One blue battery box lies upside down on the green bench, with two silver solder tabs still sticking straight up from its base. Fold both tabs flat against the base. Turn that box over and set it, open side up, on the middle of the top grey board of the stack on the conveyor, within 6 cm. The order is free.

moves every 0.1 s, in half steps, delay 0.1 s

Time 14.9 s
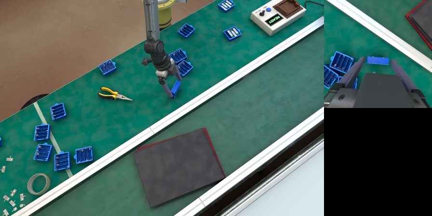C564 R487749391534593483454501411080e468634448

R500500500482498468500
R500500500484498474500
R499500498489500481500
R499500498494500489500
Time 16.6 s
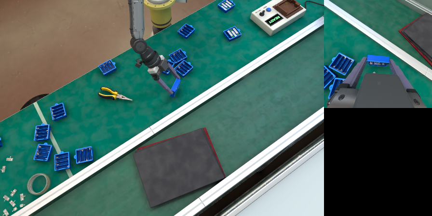C564 R487742390550583476463495407067e462634451

R501486480493476515500
R501490480494478513500
R502494487497484510500
hold
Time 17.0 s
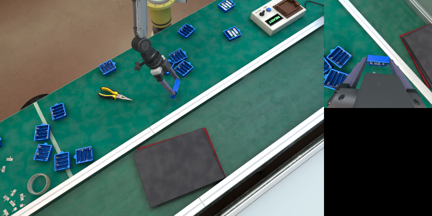C564 R487739386545587480481488403067e464633450

R501498497
hold
R500500500
R501500496497496503492
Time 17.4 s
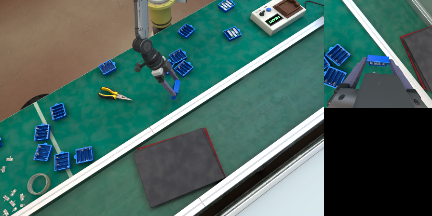C564 R488739386544588481482488402067e464633450

R501498485495488508500
R502494471495478515500
R502494463492474520500
R501494455490472520500
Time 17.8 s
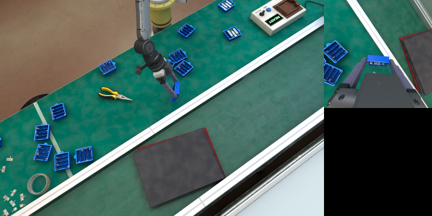C564 R488738381539591483495483402067e467635447

R503494450489470521500
R502494446489472521500
R502496442489472521500
R502498440487472522500
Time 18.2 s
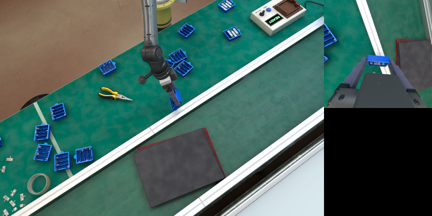C564 R488737370527595483520477405067e471639442

R501498438485472523500
R500498436485474523500
R501502434485474523500
R501504434485474523500
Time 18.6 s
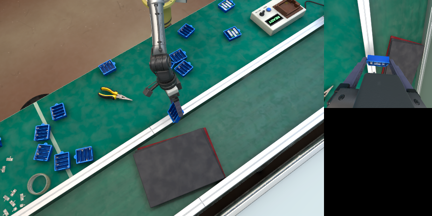C564 R489737356515596477544473414067e475647436

R501506434485476523500
R501506434483476523500
R500508434483476523500
R500508434483476523500
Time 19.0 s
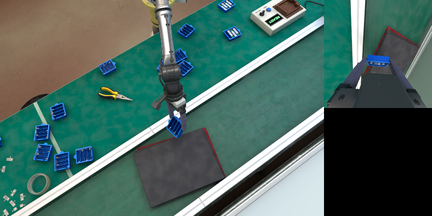C564 R489738341503595468564473428067e480658430

R500508436481476524500
R499510439481478524500
R500512442481478524500
R501512449481478524500
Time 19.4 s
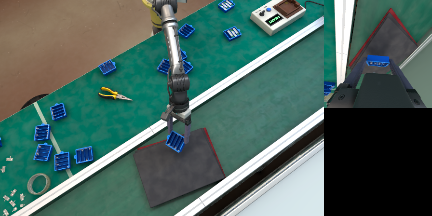C564 R489741326492588453582479447067e483670426

R499512451482478526500
R499518456480480526500
R498526465479480525500
R498532471481480524500
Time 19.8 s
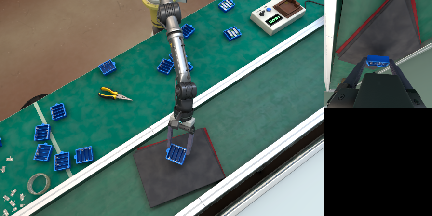C564 R488744317485579441591489461067e486678424

R498538477481482524500
R499540485484486521500
R501534496
R500522500497498503500
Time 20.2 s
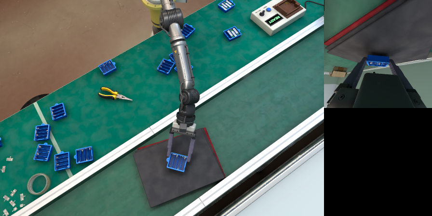C564 R488752313481569430596500473067e487685425

hold
hold
R501504502502500499513
hold
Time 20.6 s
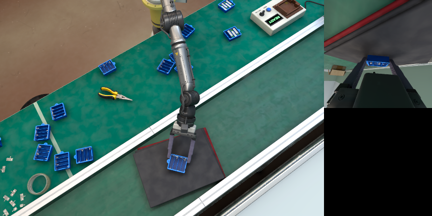C564 R488753313481568429597500474069e487686425

hold
hold
hold
R500488506
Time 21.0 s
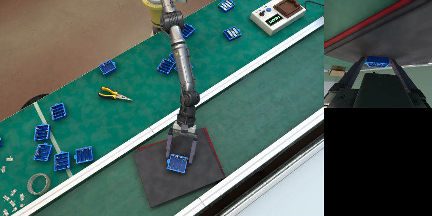C564 R488754313481568429596500474080e487686425

R502476512
R507462519
R507454525
R508440529
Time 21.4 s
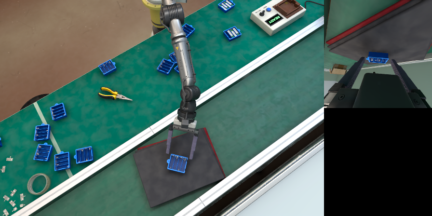C564 R489746317481568429597500474080e488676427

R510432535
R510426535
R509428535
R506442528
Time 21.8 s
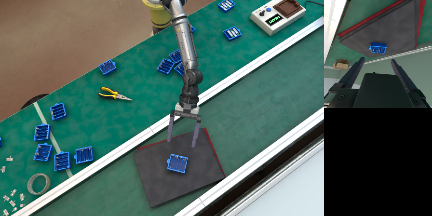C564 R491730325481568429597500474080e488659434

R504462518
R502484510
hold
R500500500
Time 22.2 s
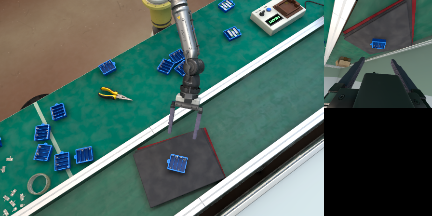C564 R492725327481568429597500474080e488654437

hold
hold
hold
hold
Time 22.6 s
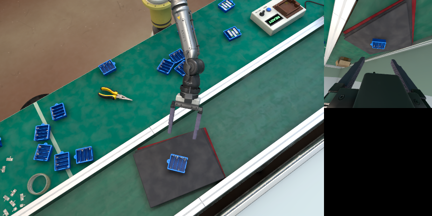C564 R492725327481568429597500474080e488654437

hold
hold
hold
hold
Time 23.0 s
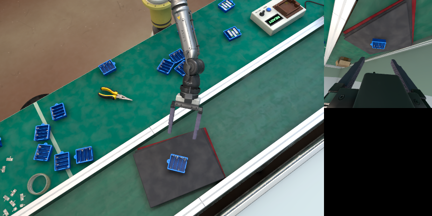C564 R492725327481568429596500474080e488654437

done
